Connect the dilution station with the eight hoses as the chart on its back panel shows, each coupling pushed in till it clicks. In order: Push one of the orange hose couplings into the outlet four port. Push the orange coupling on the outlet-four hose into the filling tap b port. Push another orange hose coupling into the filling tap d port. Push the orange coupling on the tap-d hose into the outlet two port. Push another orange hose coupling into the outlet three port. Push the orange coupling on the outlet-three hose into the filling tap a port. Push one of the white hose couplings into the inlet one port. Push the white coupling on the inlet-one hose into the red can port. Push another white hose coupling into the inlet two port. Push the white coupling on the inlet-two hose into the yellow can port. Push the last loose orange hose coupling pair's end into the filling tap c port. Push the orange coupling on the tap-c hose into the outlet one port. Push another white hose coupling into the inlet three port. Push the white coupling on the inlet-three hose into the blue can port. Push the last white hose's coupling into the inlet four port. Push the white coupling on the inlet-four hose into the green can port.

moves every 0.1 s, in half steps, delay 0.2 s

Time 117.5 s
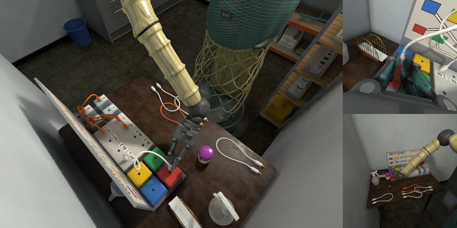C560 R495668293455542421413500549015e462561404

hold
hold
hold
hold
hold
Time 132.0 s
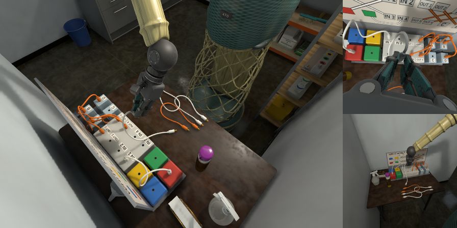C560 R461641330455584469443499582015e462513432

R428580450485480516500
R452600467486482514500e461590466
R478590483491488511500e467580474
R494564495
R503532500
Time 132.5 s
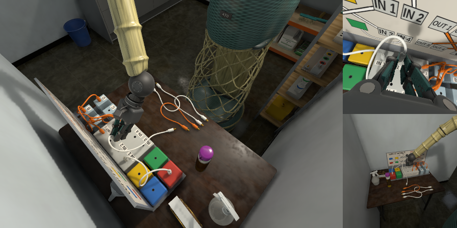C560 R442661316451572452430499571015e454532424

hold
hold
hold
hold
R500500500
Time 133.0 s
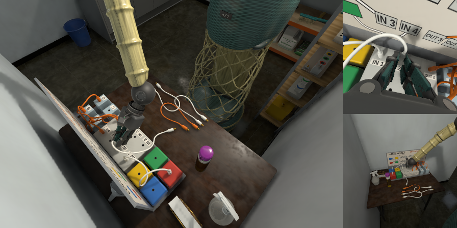C560 R442667316450571450429499570015e453536422

hold
R500504500
R501516498501500498500
R500526497502500497500
R497524495
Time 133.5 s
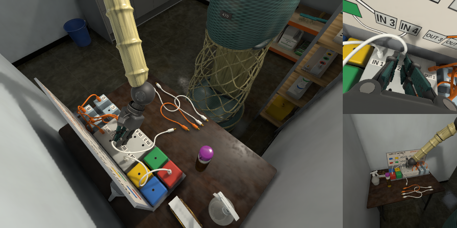C560 R442668316450571450429499570015e453537422

R497516495
R498506496
hold
hold
hold
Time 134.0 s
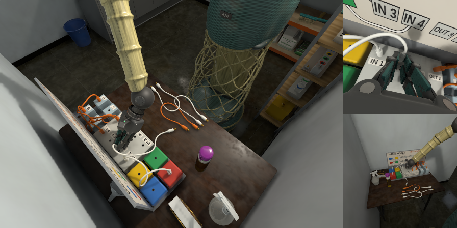C560 R441673315451572451429500570015e453540420

R498502499
R495506496
R495508493
R495510493
R497508498
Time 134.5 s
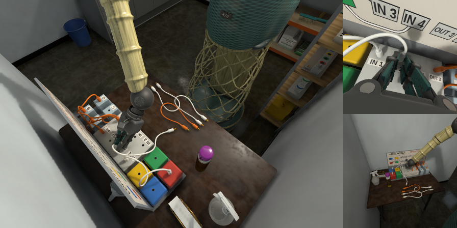C560 R440674314451572451429499570015e453541420

R500506500
R500506500501500498500
hold
hold
R500502503510500490500
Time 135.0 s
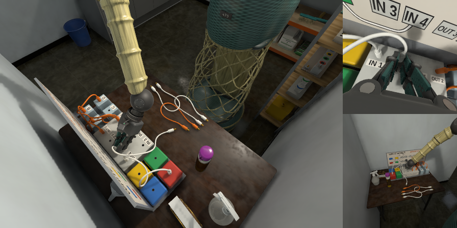C560 R440675313452573451429500570015e453542419

R502500504522500479500e517480495
R503500502527502476500
R503498502526502477500
R503498500526500474500
R500496500524500473500
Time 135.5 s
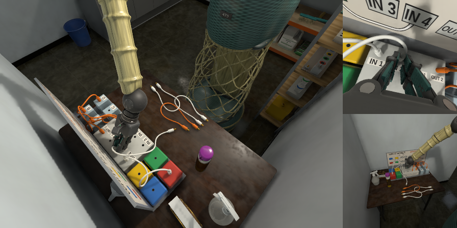C560 R440675314462585463429499570015e455539419

R500494500524500473500
R501494498526500474500
R501494498526500474500
R500496497522500476500
R500504500509500489500
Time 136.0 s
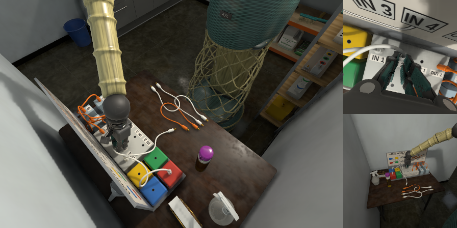C560 R440673313484598486429499571015e444553423

R502516501496500502500e502498497
R500522503492500507500
R500526503495500506500
R499528502496500505500
R499526502498500503500
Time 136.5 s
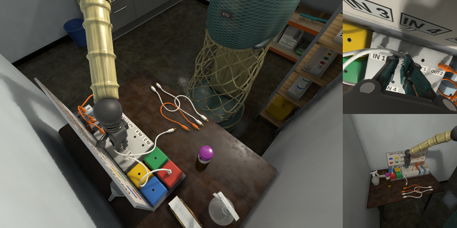C560 R440674314488598488429500570015e444554423

R499518502
hold
hold
R497512500
R497506500503500500512
R497504500
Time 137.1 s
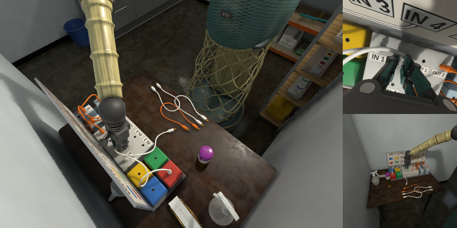C560 R440675314485598485429500570015e444553423

R497504500500500500500
hold
hold
hold
hold
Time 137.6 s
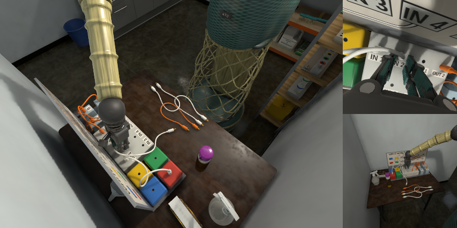C560 R440676314485598486429500570027e444553423

R511498509
R521498519
R522494523
R521486522
R514468514
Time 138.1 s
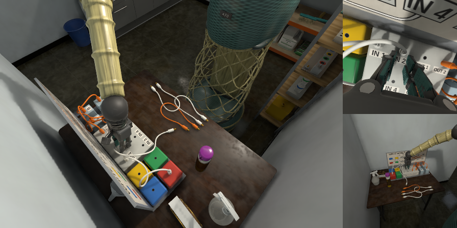C560 R443675317485598485429500570027e444550424

R508446506e505460517
R506416505e505448522
R509394507503500500500e503442531
R520390511508504493500e502450530
R535406518515512484500e501468521
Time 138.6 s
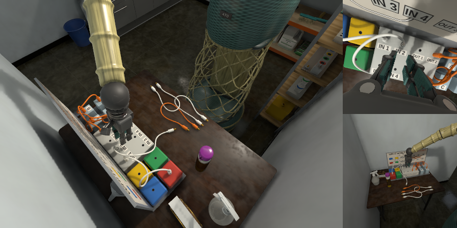C560 R446657320485598486429499570027e444538430

R560452528522518476500e499492507
R582500535525522469500e495518493
R584536539529524464500e486546486
R576556540527524463500e477562487
R569570542525524459500e469576491
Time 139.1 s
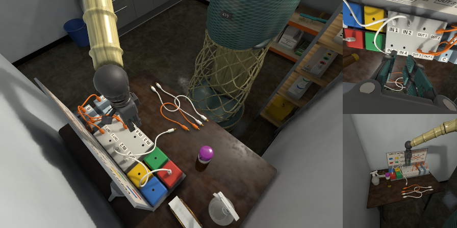C560 R462648328507600505441500581027e443537432

R566572540524526458500
R565576537523526459500
R562580537518524461500
R556590532514522463500e465602508
R544594525511518468500e472604506
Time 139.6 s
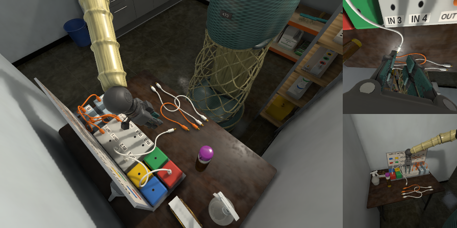C560 R480667338544588519461500592027e435559432

R527582517506512479500e479594504
R511558506e484574507
R503530502500502497500e491544505
Re496518502
R501500498500500500500
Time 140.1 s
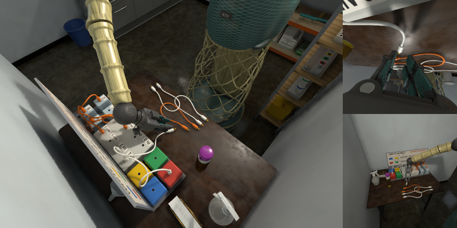C560 R486685342559579519470500595027e430580433

hold
hold
hold
hold
R502500501
hold
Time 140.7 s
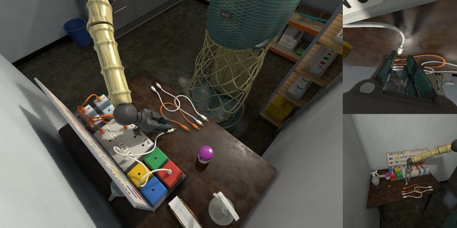C560 R486685341559579519470500595027e430580433

hold
hold
R517522501502496501500
R532542502502492501500
R527548501
R513540500
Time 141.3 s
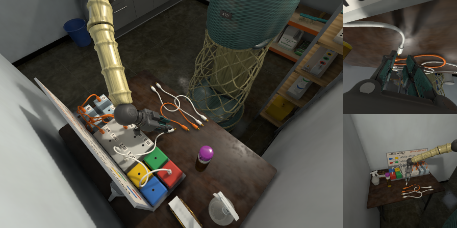C560 R489688342558579520468500595027e431583431

R504526501
R503516502
R500508500
hold
hold
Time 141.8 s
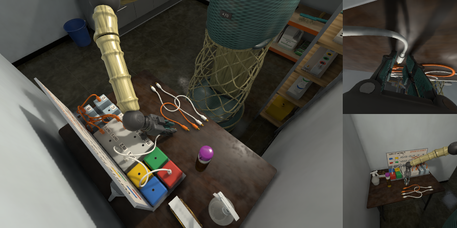C560 R491695342558579521466500594027e432587429

R502506501500500500473
hold
hold
hold
hold
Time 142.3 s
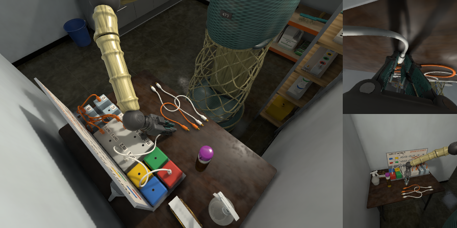C560 R491696342558579520467500594015e432587429

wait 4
R500480500499498504500
R501454498497496510500e505444497
R501430486490492525500
R501422473485486542500
R500428459479484552500
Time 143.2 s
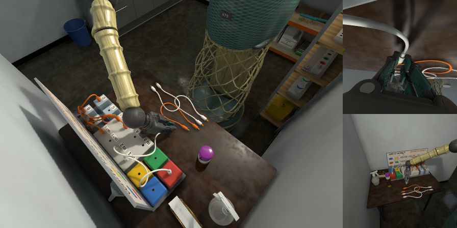C560 R491687341550584519464500593015e433576429

R503440448476484552500e580368454
R501446444473484553500
R500448446473484553500
R501450447472482552500
R500452449469482552500
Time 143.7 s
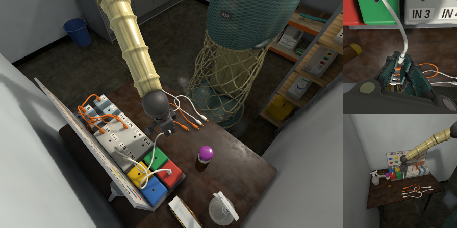C560 R491671328503600502450500587015e454543418

R493460448464484551500e642400460
R484472446464484548500e655418457
R473490448465484547500e653450453
R460506450466484542500e638484452
R453516450467486538500e597514455
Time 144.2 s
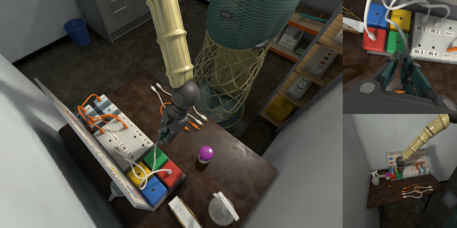C560 R488663313462587470437500578015e490521407

R450518450470488535500e519546467
R447518442472488529500e458566476
R434516429481492518500e401582492
R429510428490496510500e396578502
R448506453e439550502
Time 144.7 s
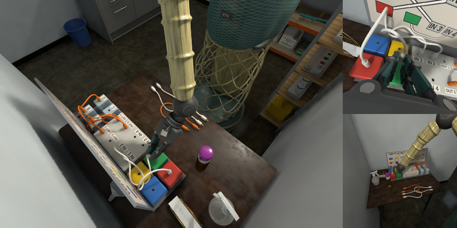C560 R473667298445564446430499571015e491533399

R476502478496498502500
hold
hold
hold
hold
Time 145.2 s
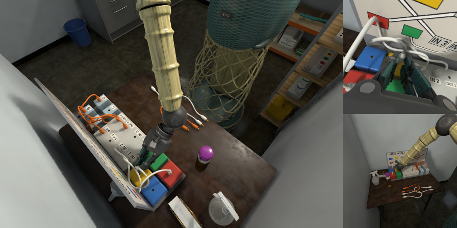C560 R466668291445562444429500570015e484540399

hold
R501498498
hold
hold
hold
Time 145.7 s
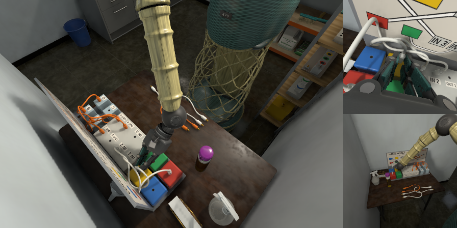C560 R466668291445562444429500570015e484540399

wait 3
R500512500504500495500
R501522498507500491500
R500524497506500492500
R498518496
R498508496
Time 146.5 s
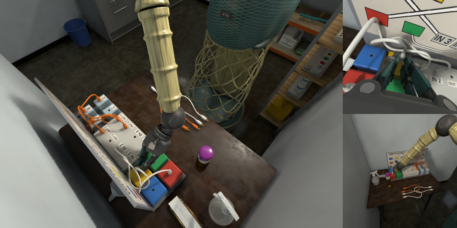C560 R466671291447566446429500570015e483542399

hold
hold
hold
R498504499
R495508496
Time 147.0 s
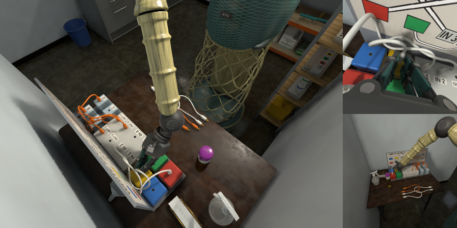C560 R466673290448566447429500570015e482543398

R495510493
R495510493
R497508498
R500506500
R500504500
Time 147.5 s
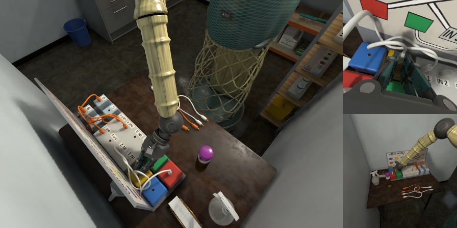C560 R465675289447566447429500570015e482545398

hold
hold
R502502504510500490500
R503500505519500479500
R505500504524500476500
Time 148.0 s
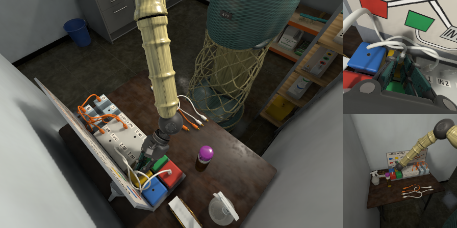C560 R465675289449568448429500570015e482545398

R503500502526500474500
R503500500526500474500
R503500500523498475500
R503496500523498475500
R503494500524500473500
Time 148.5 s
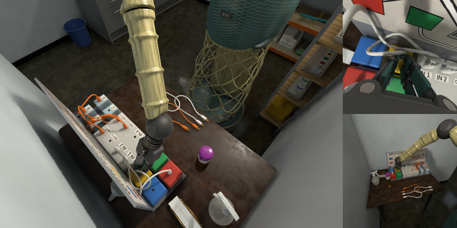C560 R465674289466587466429500571015e471548402

R501494498523500475500
R500496497522498476500
R500496497522498476500
R500496497520500478500
R501506498509500489500
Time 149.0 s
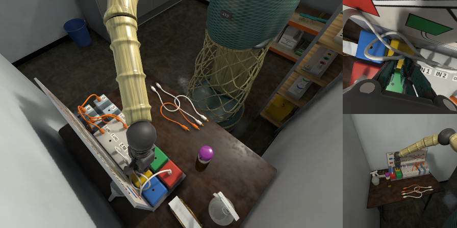C560 R465673289487598486429500570015e461563405

R502516501499500502500
R502524504492500507500
R500526503495500506500e503496500
R499528502496500505500e505498497
R500528500498500503500e507502495
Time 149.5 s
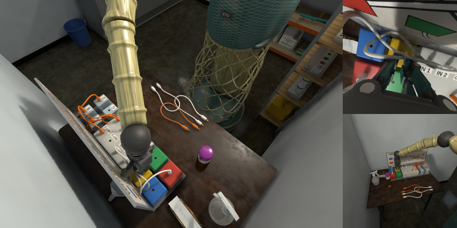C560 R465673289488598486429501570015e461564405

hold
hold
hold
R499512502
R500506500503500500512
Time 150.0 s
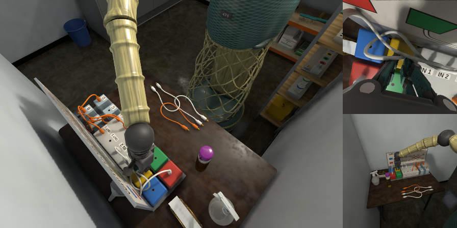C560 R465675289486598484429501570015e462562404

R500504500
hold
hold
hold
R500498500
